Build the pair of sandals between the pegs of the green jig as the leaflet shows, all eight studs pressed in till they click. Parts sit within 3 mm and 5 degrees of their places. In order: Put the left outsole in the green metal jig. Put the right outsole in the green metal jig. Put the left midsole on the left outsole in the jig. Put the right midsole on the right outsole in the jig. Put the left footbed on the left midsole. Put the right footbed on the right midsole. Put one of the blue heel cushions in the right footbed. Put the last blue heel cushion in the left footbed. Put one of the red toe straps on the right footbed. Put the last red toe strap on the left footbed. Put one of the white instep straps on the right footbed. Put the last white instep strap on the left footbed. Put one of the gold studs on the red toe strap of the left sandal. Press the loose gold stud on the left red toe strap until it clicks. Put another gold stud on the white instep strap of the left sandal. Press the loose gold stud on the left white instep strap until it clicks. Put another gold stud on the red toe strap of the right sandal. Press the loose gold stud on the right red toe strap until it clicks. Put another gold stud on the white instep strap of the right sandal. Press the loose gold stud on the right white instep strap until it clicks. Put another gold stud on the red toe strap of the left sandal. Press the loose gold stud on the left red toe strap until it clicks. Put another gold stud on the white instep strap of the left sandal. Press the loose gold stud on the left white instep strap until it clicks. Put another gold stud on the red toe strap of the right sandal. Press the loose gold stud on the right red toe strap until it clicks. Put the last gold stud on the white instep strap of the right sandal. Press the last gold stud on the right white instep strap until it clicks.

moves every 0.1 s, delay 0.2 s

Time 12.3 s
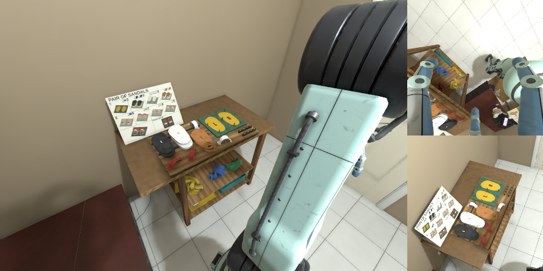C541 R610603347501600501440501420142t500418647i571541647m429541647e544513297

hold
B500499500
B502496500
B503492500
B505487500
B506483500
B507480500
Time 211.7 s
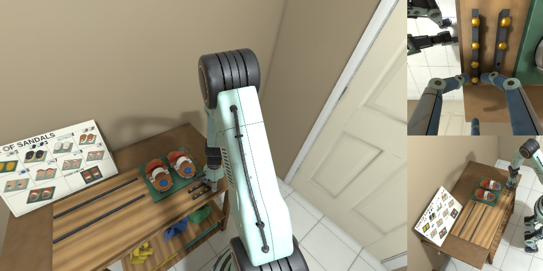C541 R512675364501600500493500600080t500479647i518510646m412551635e512532330

hold
Rt500502500
Rt500502500i498499500
Rt500502500
Rt500502500i498499500
Rt500502500i498499500
Rt500502500
Rt500503500i498499500
hold
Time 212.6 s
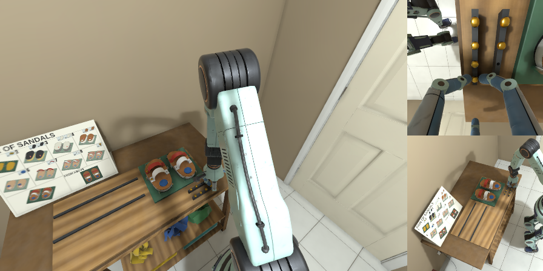C541 R512675364500600500493500600074t500484647i514508646m412551635e512532329

Ri498499500
Rt500503500
R500498500
R500487500i498500500
R500474500t500503499
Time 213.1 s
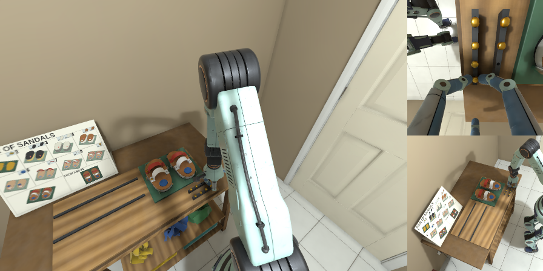C541 R512674364500600500493500600072t500486647i514508647m412551635e512532329

R499463501t500502498i498499500
R497458502t500500499i498497499
R489465508
R482477512
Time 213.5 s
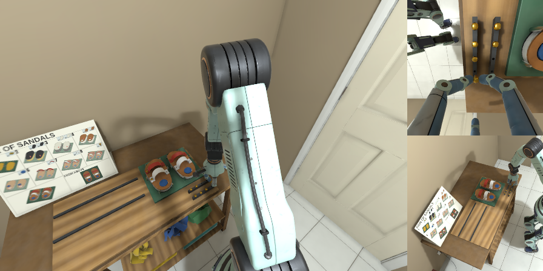C541 R511661365500600501493499600071t500487646i513509648m412551635e515523317

R486488509
hold
hold
hold
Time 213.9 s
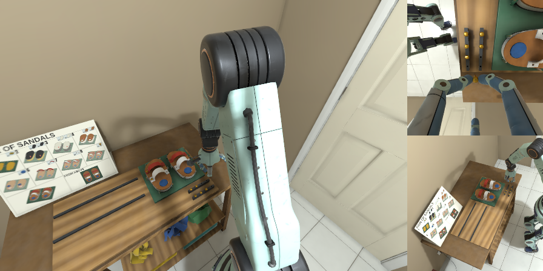C541 R506653368501600501493500600072t500486647i513508647m412551635e514521314

R488500509
R474500518
R463501525
R457501529
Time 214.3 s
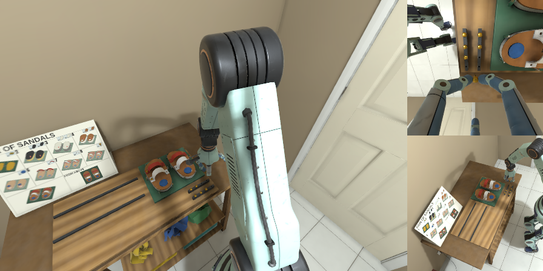C541 R504652370500600500493500600072t500486647i513508647m412551635e513522315

R454500531
R453500532
R454501531
R454503530
